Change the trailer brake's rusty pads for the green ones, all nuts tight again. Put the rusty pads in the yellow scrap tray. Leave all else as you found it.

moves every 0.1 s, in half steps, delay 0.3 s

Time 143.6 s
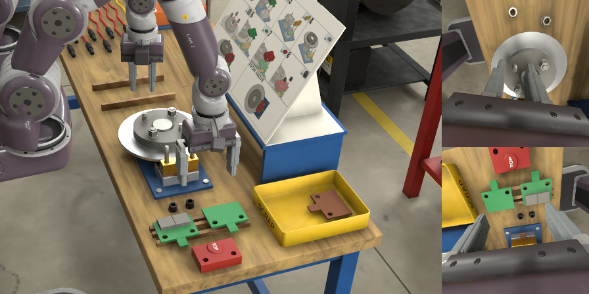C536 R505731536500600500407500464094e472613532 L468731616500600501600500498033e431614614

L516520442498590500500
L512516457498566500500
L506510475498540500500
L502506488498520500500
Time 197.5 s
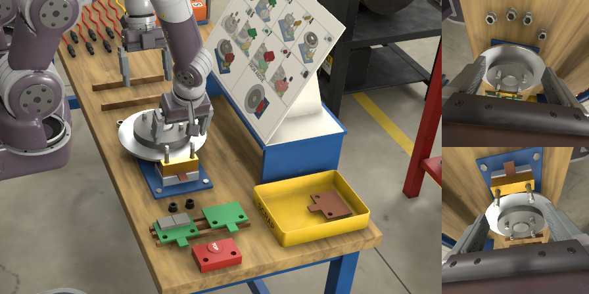C536 R490736577488594532407501464094e469619546 L470735632513594469592500538094e427624632

R498510500e500512500 L498508498
R496522499e513518506 L498520498
R500544502 L502542500
R499562504 L502560500
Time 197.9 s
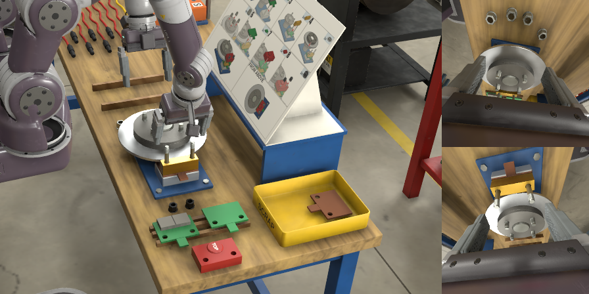C536 R490737577488594532407501464094e469620546 L469736632513594468592500538094e426625632

R499564504 L502562500500502498500
R497560504500500500500 L500556498
R498548502 L498544498
R498536502 L499534496
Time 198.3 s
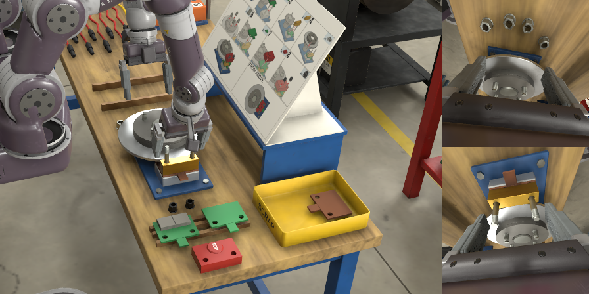C536 R489748578487594532407500463094e473627549 L470746632513594468593500538094e430631634

R495522505 L501522492
R495510509 L504512488
R494504511 L504504488
R492500511 L502500488500500500500
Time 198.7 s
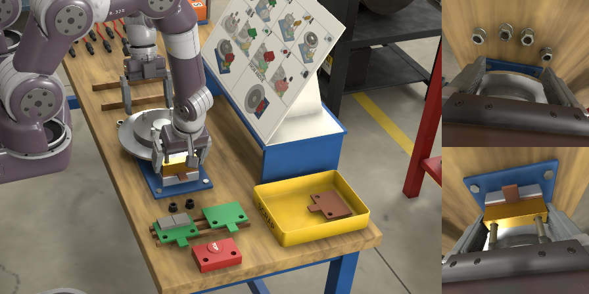C536 R489758579487594532407500463094e477637551 L470756632513594468593500537094e434639636

hold
L502500486
hold
hold
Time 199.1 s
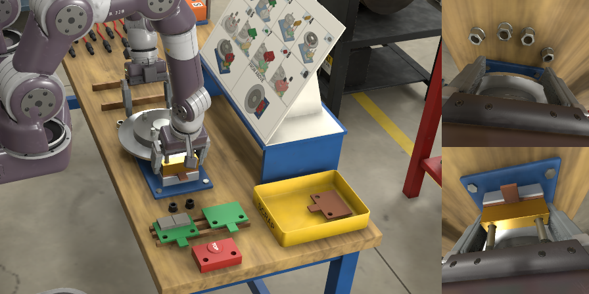C536 R489759580488594531407500463094e477638552 L471757631513594469593500537094e435641635

R492488511 L502490486
R492476511 L502478486
R494462513 L504464488
R492454511 L502458486
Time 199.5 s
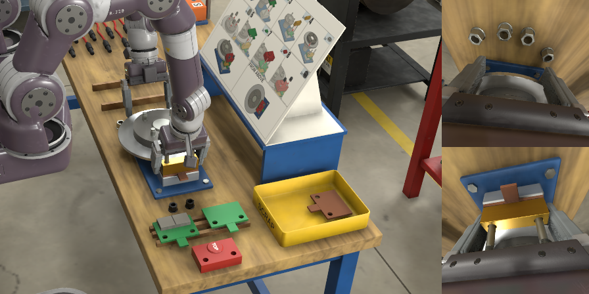C536 R489759580488595530407500463094e477638553 L471757631512595470593500537094e435640634

R492450511 L502454486
R492448513 L502450488
R491444519 L501444494
R488444529 L497444504
